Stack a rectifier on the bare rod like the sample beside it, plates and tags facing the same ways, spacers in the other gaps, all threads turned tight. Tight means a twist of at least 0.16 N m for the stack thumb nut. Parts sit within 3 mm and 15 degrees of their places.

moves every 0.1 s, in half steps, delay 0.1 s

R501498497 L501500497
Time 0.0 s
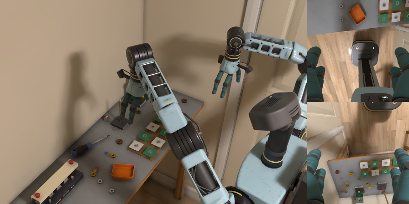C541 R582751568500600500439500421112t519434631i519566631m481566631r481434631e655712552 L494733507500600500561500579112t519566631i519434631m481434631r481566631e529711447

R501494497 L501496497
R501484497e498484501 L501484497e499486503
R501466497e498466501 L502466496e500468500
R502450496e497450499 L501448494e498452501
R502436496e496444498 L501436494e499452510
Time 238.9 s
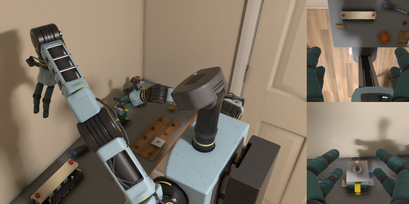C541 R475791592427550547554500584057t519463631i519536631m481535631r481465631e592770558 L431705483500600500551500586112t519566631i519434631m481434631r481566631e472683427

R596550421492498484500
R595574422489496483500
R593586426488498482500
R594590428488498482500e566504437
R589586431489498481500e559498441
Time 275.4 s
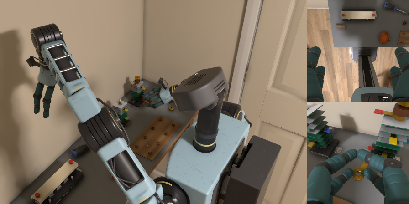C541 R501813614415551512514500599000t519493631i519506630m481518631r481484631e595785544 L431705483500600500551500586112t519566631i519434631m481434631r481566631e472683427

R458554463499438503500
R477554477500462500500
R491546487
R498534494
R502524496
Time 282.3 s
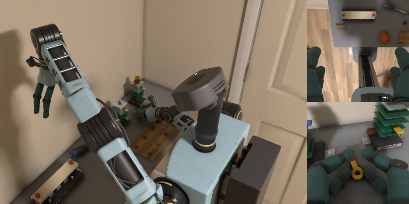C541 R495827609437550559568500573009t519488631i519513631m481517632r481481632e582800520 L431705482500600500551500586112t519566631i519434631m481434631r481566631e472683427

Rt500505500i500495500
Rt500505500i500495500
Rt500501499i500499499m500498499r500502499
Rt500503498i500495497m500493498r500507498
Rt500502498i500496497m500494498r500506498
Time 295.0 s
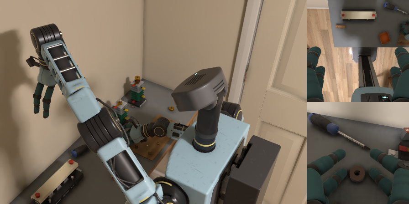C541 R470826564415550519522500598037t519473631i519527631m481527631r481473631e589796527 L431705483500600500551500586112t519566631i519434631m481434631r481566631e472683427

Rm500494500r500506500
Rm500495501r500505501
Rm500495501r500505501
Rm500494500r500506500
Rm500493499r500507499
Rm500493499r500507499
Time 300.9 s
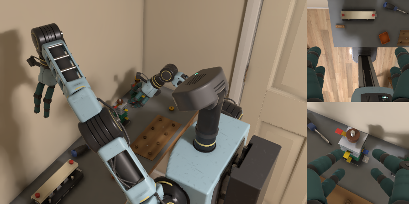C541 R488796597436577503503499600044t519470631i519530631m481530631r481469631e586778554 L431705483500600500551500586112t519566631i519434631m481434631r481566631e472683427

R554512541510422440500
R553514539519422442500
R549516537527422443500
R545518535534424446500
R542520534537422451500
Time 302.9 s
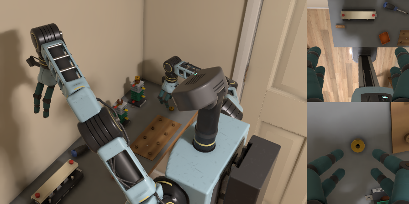C541 R529822625498600502432500427044t519470631i519530631m481530631r481469631e581758567 L431705483500600500551500586112t519566631i519434631m481434631r481566631e472683427

hold
hold
R501512497501500502500t500504500i500495500m500495500r500505500
R502528496
R502540496t500501500i500497500m500497500r500502500
R502538496t500507498i500489497m500489497r500511497
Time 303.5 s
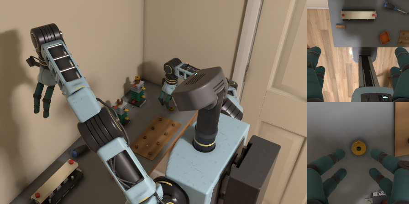C541 R529825625498600503432500426037t519473631i519527631m481527631r481473631e581758567 L431705483500600500551500586112t519566631i519434631m481434631r481566631e472683427

R501524497500500500500t500503499i500495499m500495499r500505499
Rt500508498i500488497m500488497r500512497
R501500497t500498501i500504501m500505501r500496501
hold
Rt500495502i500508502r500493502
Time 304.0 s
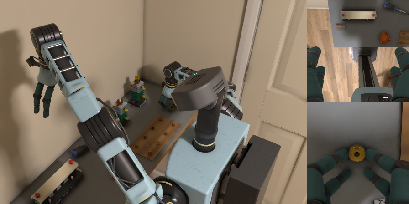C541 R529829625498600502432500426027t519477630i519520630m481520630r481480630e580760566 L431705483500600500551500586112t519566631i519434631m481434631r481566631e472683427

Rt500503501i500497501m500497501r500503501
Ri500496500m500496500r500503500
Rt500506500i500495500m500496500r500504500
Rt500505500i500495500m500495500r500504500
Rr500504500
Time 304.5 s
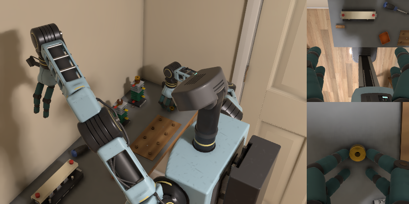C541 R529829625498600502432500426024t519480631i519520631m481521631r481479631e580760566 L431705483500600500551500586112t519566631i519434631m481434631r481566631e472683427

Rt500502499i500497499m500498500r500502500
Rt500505498i500492497m500495498r500505498
Rt500509496i500488495m500491496r500509496
Ri500487495m500490496r500510496
R501486497t500509497i500486495m500492497
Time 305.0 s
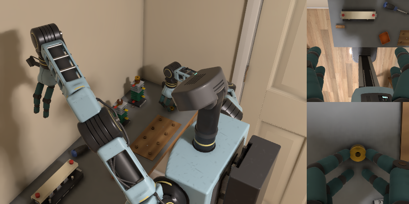C541 R529829625498600502432500426021t519482631i519519631m481512629r481487628e580760566 L431705483500600500551500586112t519566631i519434631m481434631r481566631e472683427

R499472496m500496499r500504499
R494452492500494500500
R482436481500484500500
R451424458500462500500
R421418435500438500500
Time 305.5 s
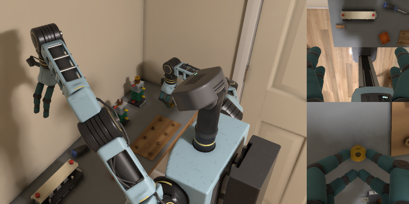C541 R527821624498600503437500423020t519482630i519519631m481507627r481492627e581758567 L431705483500600500551500586112t519566631i519434631m481434631r481566631e472683427

R398418416500420500500
R390420410498412501500
R389422406498408501500
R389422406498408501500
R389424406500408500500
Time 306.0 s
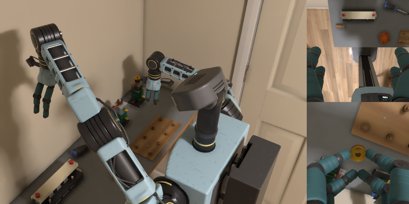C541 R505804606496600501492500400020t519482630i519519631m481507627r481492627e575757568 L431705483500600500551500586112t519566631i519434631m481434631r481566631e472683427

R388426411500410500500
R382434417500410500500
R377444428500414500500
R375458442500422500500
R379470456500430500500
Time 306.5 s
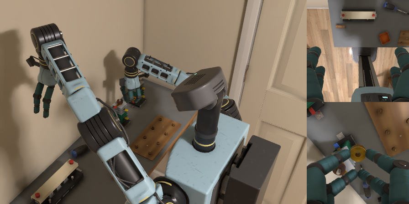C541 R480790589497600498556500417020t519482630i519519631m481507627r481492627e554756567 L431705483500600500551500586112t519566631i519434631m481434631r481566631e472683427

R403482471500448500500
R430490482501464502500
R463494491501482502500
hold
R499498498501498502500
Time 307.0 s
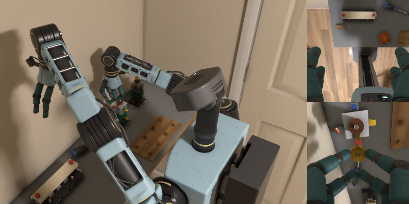C541 R462787584499600497579499439020t519482630i519519631m481507627r481492627e534749560 L431705483500600500551500586112t519566631i519434631m481434631r481566631e472683427

hold
hold
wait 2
R503500498
hold
hold
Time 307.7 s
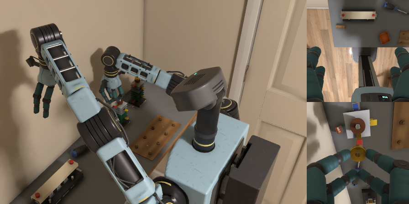C541 R462787584498600498579500439020t519482630i519519631m481507627r481492627e534749560 L431705483500600500551500586112t519566631i519434631m481434631r481566631e472683427

hold
R516502516
R528504532
R533506538
R527508530
R518510519
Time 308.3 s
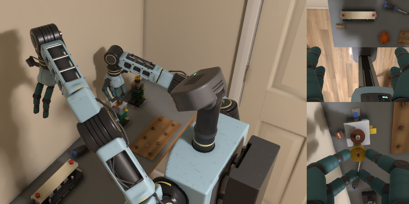C541 R466788589498600497579500439020t519482630i519519631m481507627r481492627e536750562 L431705483500600500551500586112t519566631i519434631m481434631r481566631e472683427

R510510508
R503510501
R502508496
R502510496
R502512496
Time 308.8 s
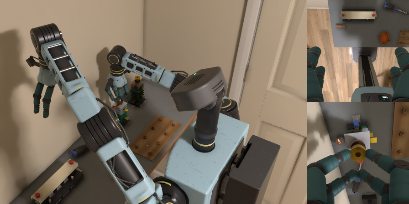C541 R468791592498600497579500439020t519482630i519519631m481507627r481492627e538750562 L431705483500600500551500586112t519566631i519434631m481434631r481566631e472683427

hold
hold
hold
hold
R498498501500524500500
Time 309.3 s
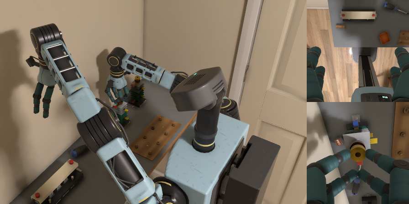C541 R468792591498600497579500439020t519482630i519519631m481507627r481492627e538751562 L431705483500600500551500586112t519566631i519434631m481434631r481566631e472683427

R496498505500548500500
R494498506500566500500
R496498508500574500500
R496498512501592502500
R497498517501612502500
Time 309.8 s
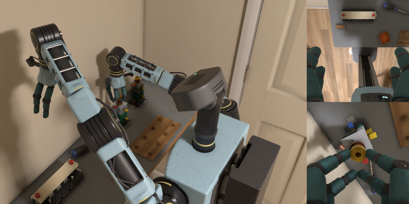C541 R466792593497600498550500413020t518482630i519519631m481507627r481492627e536751561 L431705483500600500551500586112t519566631i519434631m481434631r481566631e472683427

R501498519500628500500e488494493
R503498519500632500500t500507498i500485494e489492495
R508498519500634500500
R512498518502634499500
R516500516500636500500
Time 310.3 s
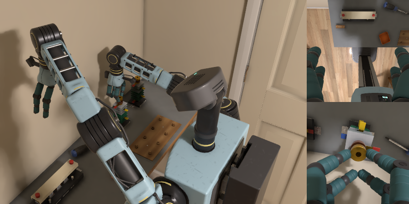C541 R466792597497600501459500409020t518483631i519519631m481507627r481492627e535751560 L431705483500600500551500586112t519566631i519434631m481434631r481566631e472682426

R519500514502636499500
R523498509500634500500
R522498504500634500500
R524498501500634500500
R524498496502636499500
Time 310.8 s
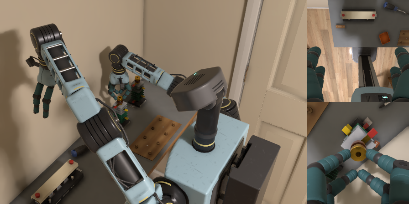C541 R470792600499600503401500487020t518483631i519519630m481507627r481492627e535753560 L431705482500600500551500586112t519566631i519434631m481434631r481566631e472682426

R523500492502636499500
R521498488500634500500
R521498484500634500500
R517498482500634500500e501516494
R513498479500636500500
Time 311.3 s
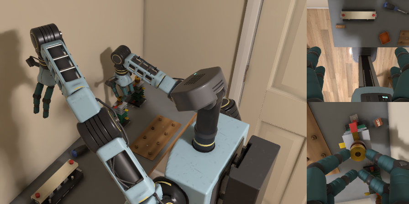C541 R474793598502600502436500577020t518482631i519519630m481507627r481492627e537757559 L431705483500600500551500586112t519566631i519434631m481434631r481566631e472682426

R509498477500636500500
R503498476500636500500
R501498476500634500500e487514484
R494498477500634500500e489506491
R491498479500634500500e491500494
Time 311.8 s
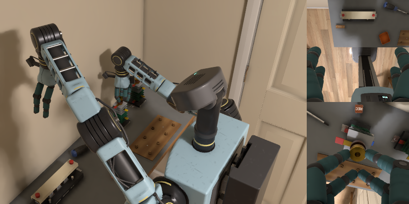C541 R475793593503600499531500595020t518482631i519518630m481507627r481492627e536762557 L431705483500600500551500586112t519566631i519434631m481434631r481566631e472682426

R488498482500636500500e487500492
R486498486500636500500e482500488
R483498489500636500500e479502483
R481498493500630500500
R483498497500614500500
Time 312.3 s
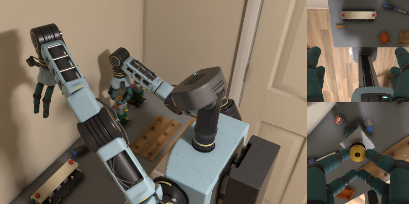C541 R472793591501600496597500524020t518481631i519518630m481507627r481492627e534763555 L431705483500600500551500586112t519566631i519434631m481434631r481566631e472682426

R487498499502594499500
R488498501502578499500
R489498502503568501500e472500476
R494498502501548502500e473502475
hold
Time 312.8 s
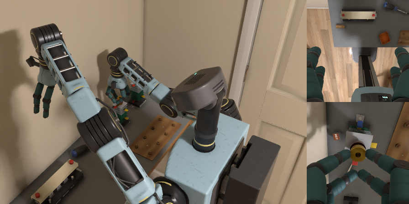C541 R468793591498600497591500459020t518482631i519519630m481507627r481492627e529763551 L431705483500600500551500586112t519566631i519434631m481434631r481566631e472682427

hold
hold
hold
R505498497500476500500t500504499i500492498
R508500494500450500500t500501500i500501500e514496517
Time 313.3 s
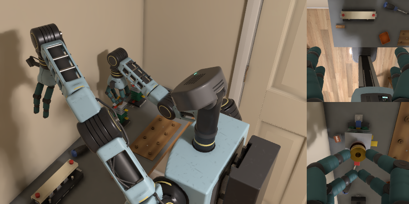C541 R468793591498600497588500453020t518482631i519519630m481507627r481492627e527763549 L431705482500600500551500586112t519566631i519434631m481434631r481566631e472682426

R516500494500414500500t500498500i500502500m500502500r500498500e526494528
R521500496500388500500t500496500i500504500m500505501r500495501e532492534
R523500499500370500500t500495500e530490530
R524500501499364498500t500497500m500505501r500495501
R522498504500362500500i500499500m500509502r500492502
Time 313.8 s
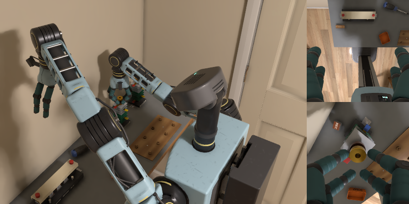C541 R471793591501600497597500524029t518477631i519523631m481511628r481488628e532763554 L431705483500600500551500586112t519566631i519434631m481434631r481566631e472682426

R520498508500362500500i500499500m500509502r500491502
R516498513498362501500i500500501m500508502r500492502
R514498517500362500500i500501500m500506502
R508498519500360500500r500497501
R503498519500360500500r500498501
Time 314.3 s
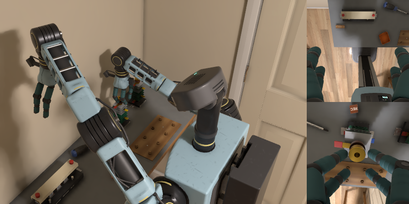C541 R475793594503600499529500596030t518477631i519523631m481522631r481479630e537761558 L431705483500600500551500586112t519566631i519434631m481434631r481566631e472682426

R501498519500362500500
R495498518500362500500m500501500
R491498516500362500500
R487498513500360500500
R484498508500360500500
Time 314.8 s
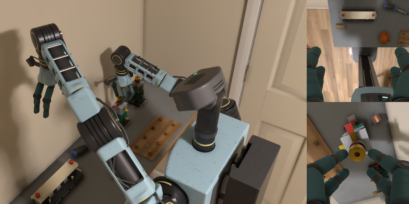C541 R474793598503600502432500574030t518477631i519524631m481523631r481477631e538756560 L431705483500600500551500586112t519566631i519434631m481434631r481566631e472682426

R482498505500362500500
R481496501500362500500
R481498496500362500500
R481498493500360500500
R482498488500360500500
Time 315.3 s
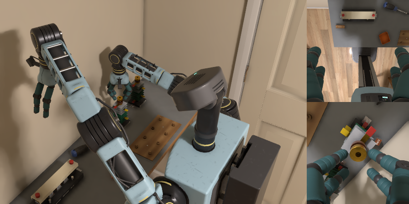C541 R470793600500600503402500479030t518477631i519524631m481523631r481477631e536752561 L431705483500600500551500586112t519566631i519434631m481434631r481566631e472682426

R484498484500362500500e496484501
R488496482500362500500
R491498479500362500500
R494498477498362501500
R501498476498362501500
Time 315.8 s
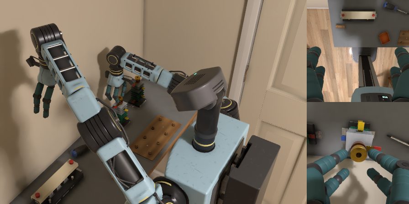C541 R466793597497600501469500405030t518477631i519524631m481523631r481477631e535749561 L431705483500600500551500586112t519566631i519434631m481434631r481566631e472683427

R503498476500362500500
R508498476501364502500
R510498479500370500500
R512498482500388500500
R511498488500410500500
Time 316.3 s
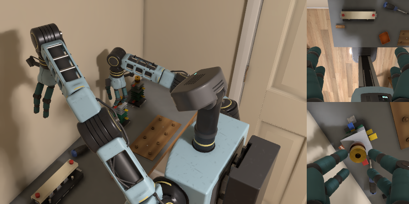C541 R467793592498600498564500423030t518477631i519524631m481523631r481477631e538750562 L431705483500600500551500586112t519566631i519434631m481434631r481566631e472683427

R509498492500446500500
R506498494500474500500
hold
hold
R501498497
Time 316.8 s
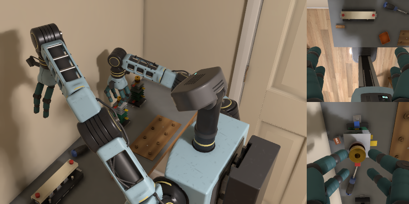C541 R468793591498600497585500447030t518477631i519524631m481523631r481477631e539750563 L431705483500600500551500586112t519566631i519434631m481434631r481566631e472683427

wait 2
R497498499500524500500t500505500i500496500m500495500r500504500
R496498501500548500500
R493498504500568500500t500505500i500496500m500495500r500505500
R494498506500576500500t501500500i500496500m500496500r500504500
R495498511500594500500t500503499i500497499m500497499r500503499
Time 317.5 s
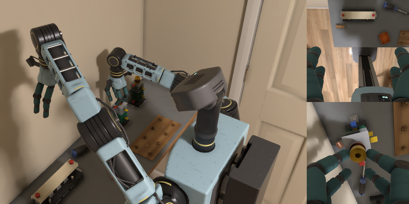C541 R467793592498600497567500426023t518481631i519520631m481519631r481481631e538750562 L431705483500600500551500586112t519566631i519434631m481434631r481566631e472683427

R494498513501614502500t500506498i500492498m500493498r500507498e487494494
R496498515501628502500t500509497i500487496m500489496r500511496
R499498517500634500500
R504498517500636500500t500509497i500486495m500492497r500507497
R507498517500638500500
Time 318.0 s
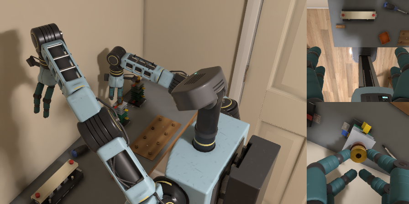C541 R466793596496600500486499401021t518483631i519520631m481508628r481492627e536750561 L431705483500600500551500586112t519566631i519434631m481434631r481566631e472682426

R512498514502638499500m500498500r500502500
R516498513502638499500t500508498i500487496m500499500r500501500
R518498509500636500500t500507498i500488496m500501500r500500501
R519498507500636500500i500489496r500499500
R521498503500638500500t500506499i500491498m500502501r500498501
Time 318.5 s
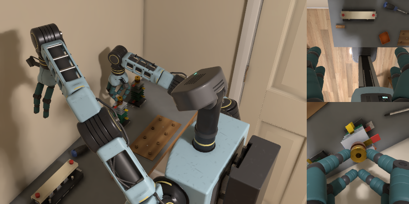C541 R469793599498600503408500461021t519483631i519520631m481507628r481492628e536751561 L431705482500600500551500586112t519566631i519434631m481434631r481566631e472682426

R522498500500638500500t500505499i500492498m500503501r500497501e506508501
R523498494500638500500r500497501e509510503
R522498490500636500500t500505498i500494498m500504501r500496501
R520500487500638500500t500504498i500496498m500504501r500496501
R518498483500638500500t500504499i500496499
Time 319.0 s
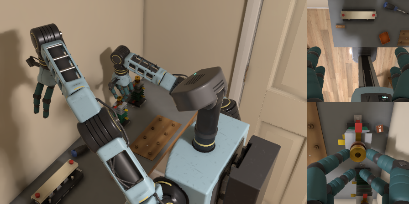C541 R473793599502600503419500558021t519482631i519519631m481511629r481488629e538754561 L431705483500600500551500586112t519566631i519434631m481434631r481566631e472683427

R513498479500638500500t500506498i501492498m500499500r500501500
R509498477499638498500t500510497i501488496m500493498r500507498
R504500478499638498500m500492497r500508497
R502498477500638500500t500510497i501488496
R497498478502636499500t500509497i501489496m500499499r500501499
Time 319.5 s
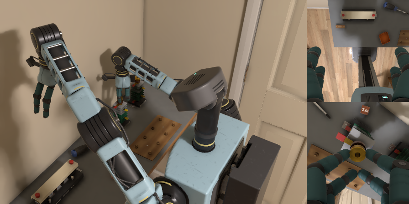C541 R475793595503600499509501600021t518481631i519518631m481507627r481493628e538759559 L431705483500600500551500586112t519566631i519434631m481434631r481566631e472683427

R493498478502636499500t500508497i501491497m500501500r500499500
R488498482500638500500t500508498i501492498m500502501r500498501
R486498486500638500500i501492498e478506481
R483500489500638500500t500509497i501490496m500499500r500501500e476502482
R483500492500634500500i501490497m500499500r500501500
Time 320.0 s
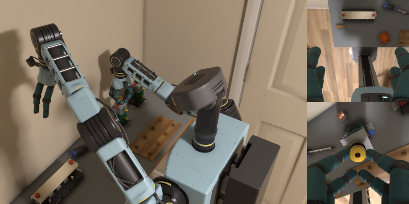C541 R472793591501600497590500544021t518481631i519519631m481508628r481491628e535763555 L431705482500600500551500586112t519566631i519434631m481434631r481566631e472682427

R485500496500616500500t500507497i501492497m500501500r500499500
R487498499500594500500t500506498i501493498m500502501r500497501
R490498499500580500500i501493498m500503501
R491498501502570499500t500508498i501489497m500499500r500501500e471500474
R496498501502548499500t500510497i501487495m500496498r500504498e471502474
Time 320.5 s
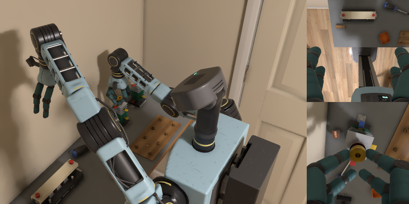C541 R469793591499600496595500468021t518482631i519519631m481509628r481490629e530763552 L431705483500600500551500586112t519566631i519434631m481434631r481566631e472682426

Ri501487495
R501498497500508500500t501509497i501488496m500498499r500502499
Rt501508497i501489496m500501500r500500501
Rt500508498i501490497r500499501
R503498498500496500500t500506498i501492497
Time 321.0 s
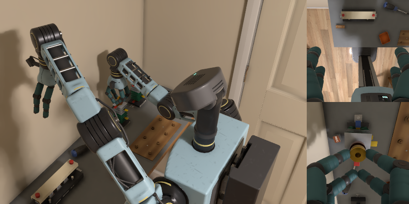C541 R468793591498600496588500453021t519482631i519519631m481507627r481492628e527764549 L431705483500600500551500586112t519566631i519434631m481434631r481566631e472683427

R507498496500476500500t500502499i500497499m500499500r500500499
R510498493500450500500t500499500i500501500m500501500r500499499e516496516
R516498494501416502500t500497500i500503500m500503500r500497500e527496525
R519498497501390502500t500495500i500505500m500505500r500495500e533492531
R523500499500372500500e531492528
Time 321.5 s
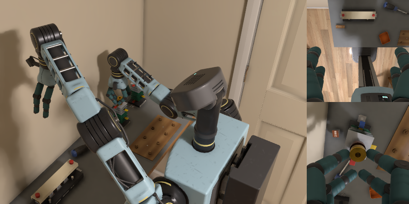C541 R470793591499600497599500485026t518479631i519521631m481509627r481490628e529764551 L431705483500600500551500586112t519566631i519434631m481434631r481566631e472683427

R523500502500364500500t500498500i500501500m500508502r500493502e527490525
R521498506500362500500m500509503r500492503
R518498509500362500500m500509503r500492503
R516498513500362500500m500507502r500494502
R514498517500362500500r500496501
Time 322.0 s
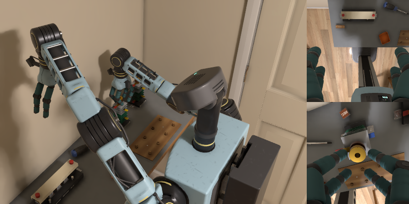C541 R474793592503600498565500576031t518476631i519523631m481520630r481480630e535762556 L431705483500600500551500586112t519566631i519434631m481434631r481566631e472682426

R509498518499362498500r500497500
R503498519500362500500r500498500
R499498517500362500500
R495496518500360500500
R491498516500360500500
